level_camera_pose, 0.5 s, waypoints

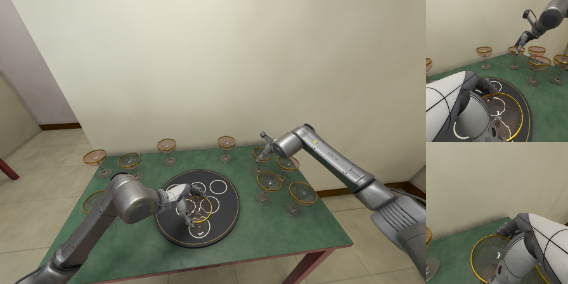R 245 533 623, -38 87 32, 65 0 76, 103, tips 9 -8 134, 25 110 136, 7 111 135, -11 111 131. L -51 524 318, 53 84 -11, -20 0 -98, 88, tips 10 2 134, 26 -102 136, 7 -102 135, -11 -97 131. Base. Camera 659, 0 60 80, 100 0 0
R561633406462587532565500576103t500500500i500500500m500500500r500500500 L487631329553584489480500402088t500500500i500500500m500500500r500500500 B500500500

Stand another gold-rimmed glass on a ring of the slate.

R561634406462586533565500576086t501507500i500492500m500489500r500489500 L487631329553584489480500402094t499504500i500496500m500495500r499496500
